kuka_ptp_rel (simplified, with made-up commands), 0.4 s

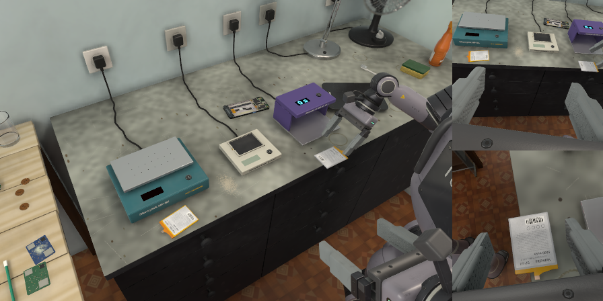R joints -44 18 62 141 -100 90 -42, 214 -403 69, 52 28 -81, 49 -87 1, 84. L joints 54 34 -18 135 -96 83 10, 361 79 337, 35 -82 -45, -93 -38 -3, 94. Torso joints 415. Camera 552 320 777, 0 -70 -72, -100 0 0

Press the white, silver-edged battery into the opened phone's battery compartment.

R: PTP_REL {A1 0.25, A2 -3.44, A3 -7.02, A4 -3.91, A5 -6.28, A6 -4.66, A7 -5.71}
R: GRIP(78.0)
